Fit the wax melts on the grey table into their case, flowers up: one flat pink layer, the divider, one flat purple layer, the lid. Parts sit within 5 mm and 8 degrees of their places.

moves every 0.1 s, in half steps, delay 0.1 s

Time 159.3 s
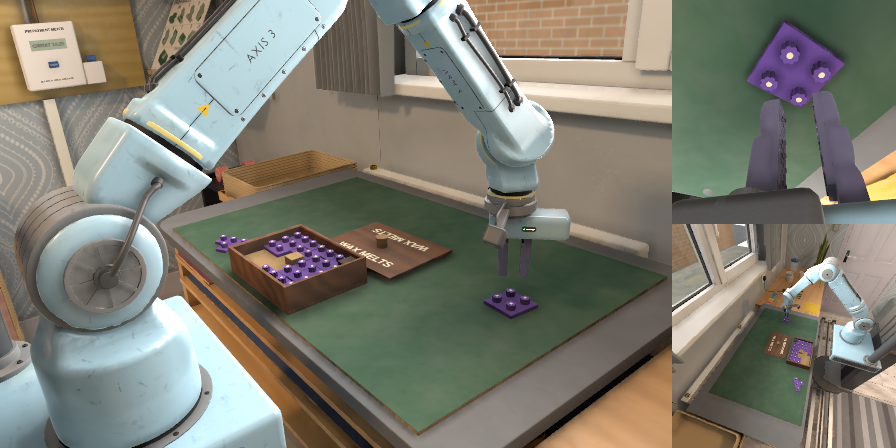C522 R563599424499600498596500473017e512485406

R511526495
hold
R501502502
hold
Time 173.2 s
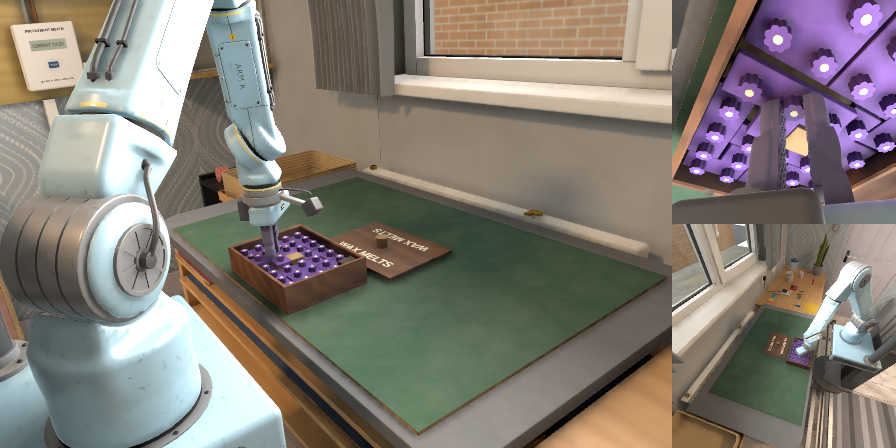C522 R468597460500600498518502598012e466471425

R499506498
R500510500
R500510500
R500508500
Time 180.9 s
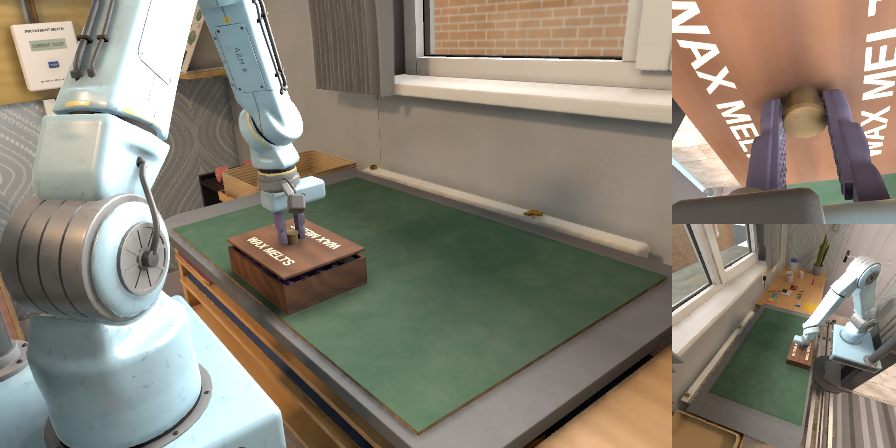C522 R476591458500600499582501558023e463467421

R502510499
R500510500
R498508501
hold
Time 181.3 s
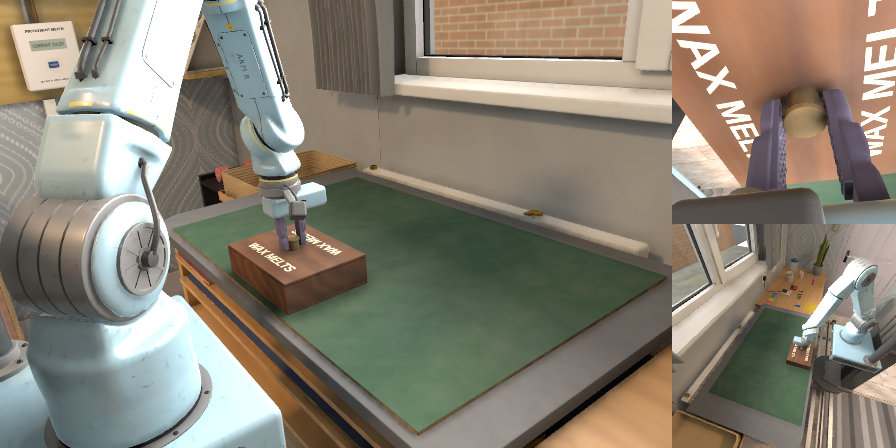C522 R476593458500600499582500558023e464468423

R500502500
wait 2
R500504500500500500540
R500504500500500500540
R500502500500500500540
R500500500500500500540
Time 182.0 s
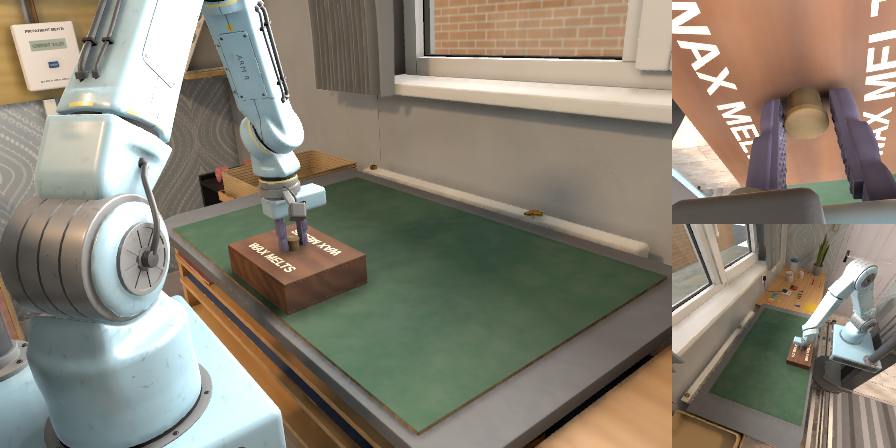C522 R476593458500600499582501558038e464469423

hold
hold
hold
hold
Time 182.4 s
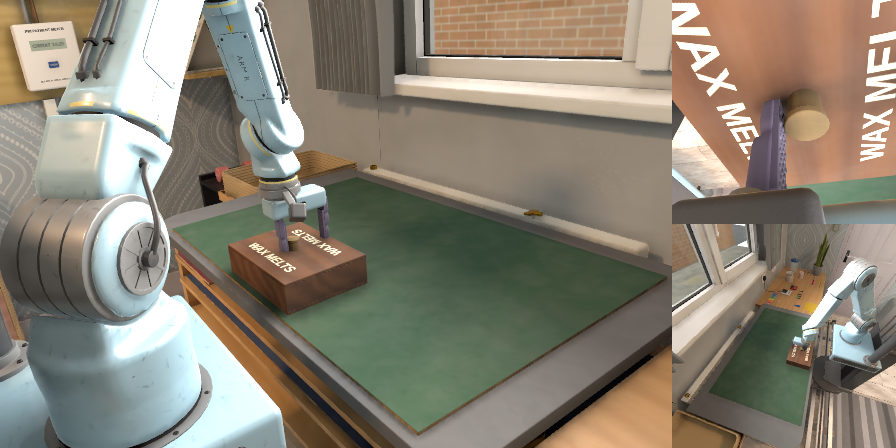C522 R476593458500600499582501558072e464469423

R500498500
R498496501
R498482501
R500462500
R496438495
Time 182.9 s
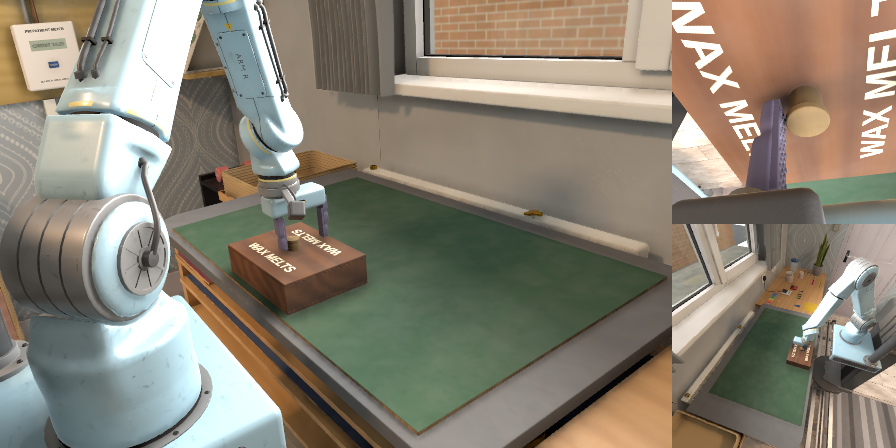C522 R475591458500600499582501558072e463466420

R489416491
R479406487
R474410483
R476428484
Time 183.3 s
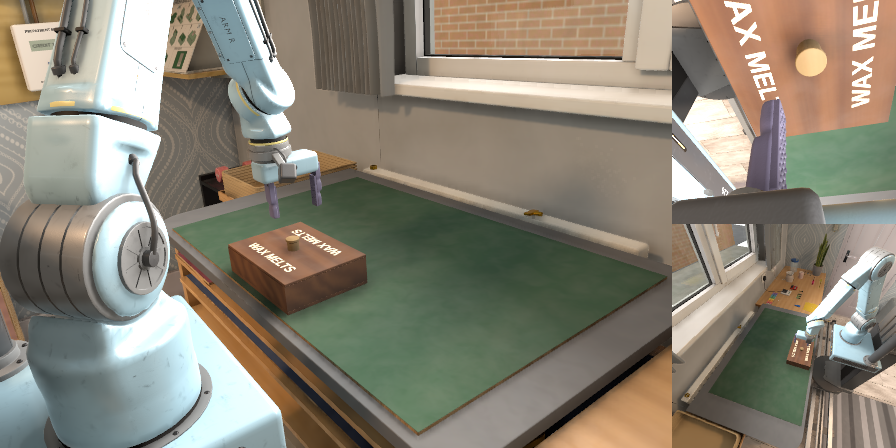C522 R472572456500600499582500558072e457456405

R484448488
R492472494
hold
hold
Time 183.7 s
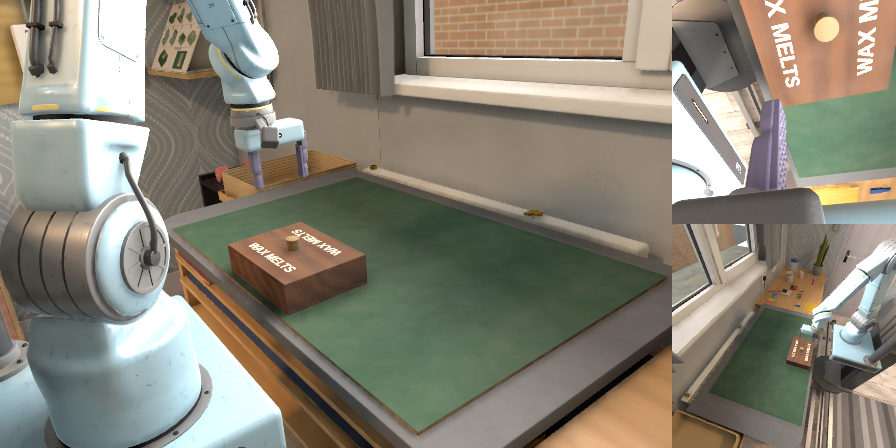C522 R469563454500600499582500558072e454453398

hold
R500500500
hold
hold
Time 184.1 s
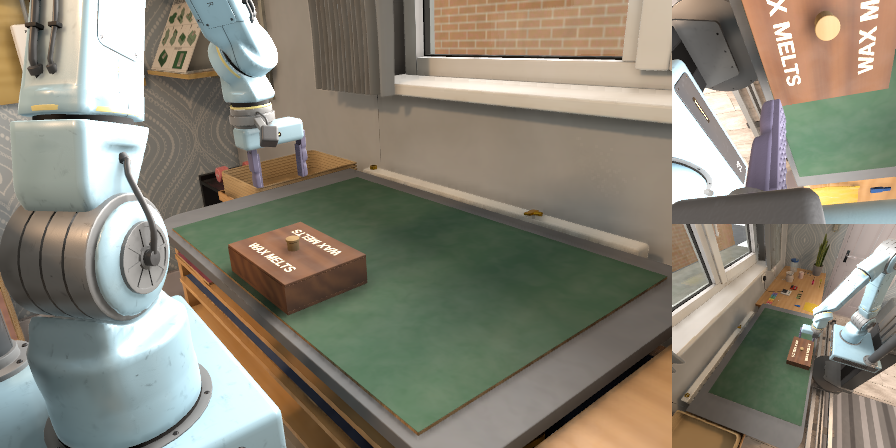C522 R469563454500600499582501558072e454453398

hold
hold
hold
hold
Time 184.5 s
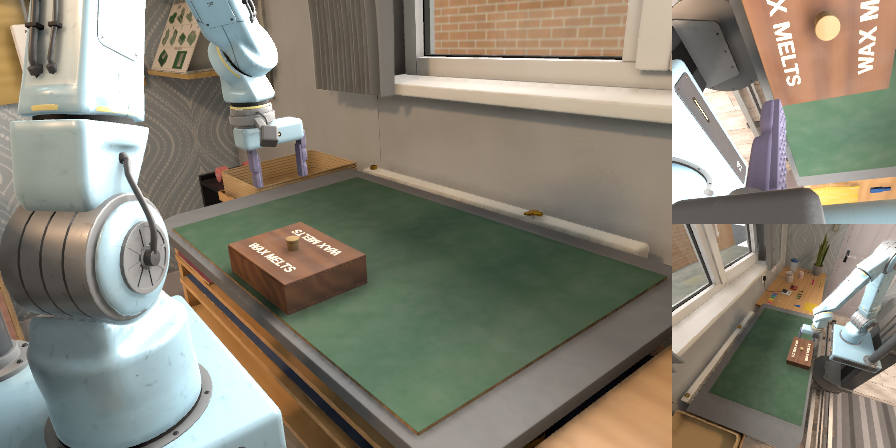C522 R469563454500600499582501558072e454453398

hold
hold
hold
hold
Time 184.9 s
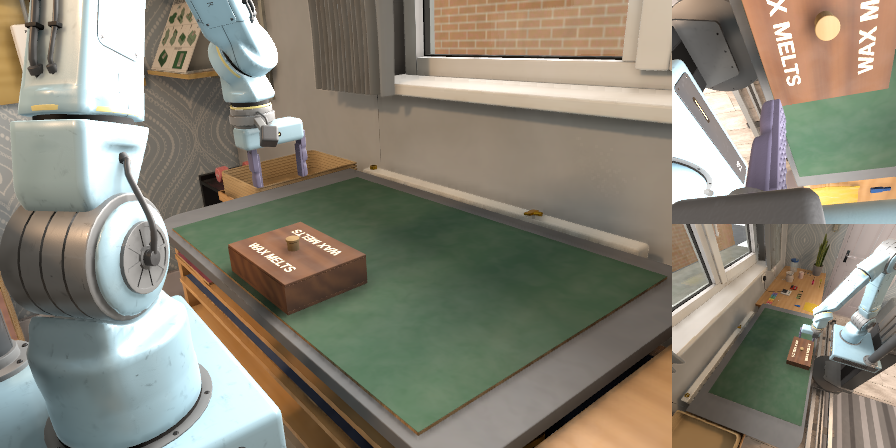C522 R469563454500600499582501558072e454453398

done
